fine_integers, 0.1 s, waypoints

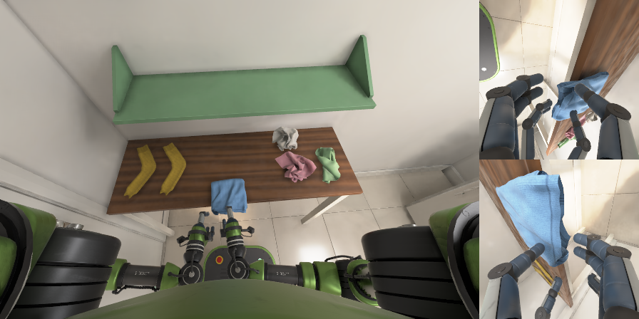R 299 56 823, 69 25 -68, -71 3 -71, 44, tips 0 -31 145, 12 30 146, -12 30 147. L 270 134 824, 62 -13 -78, 79 17 60, 48, tips 0 33 146, 12 -32 147, -12 -32 147. Base. Camera 99 1 1611, 52 0 -85, 0 -100 0
29935,5579,82274,-17395,16041,-4737,4361,0,-3087,14499,1151,2991,14619,-1152,2976,14668,26995,13413,82449,16669,18858,4427,4781,0,3288,14561,1152,-3177,14663,-1151,-3229,14676,0,0,0

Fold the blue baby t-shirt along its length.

33334,6384,82274,-17433,16072,-4628,4357,0,-3069,14563,1152,2973,14673,-1151,2937,14665,27195,13613,82249,16708,18801,3932,4821,0,3345,14554,1151,-3161,14667,-1152,-3274,14684,0,0,0
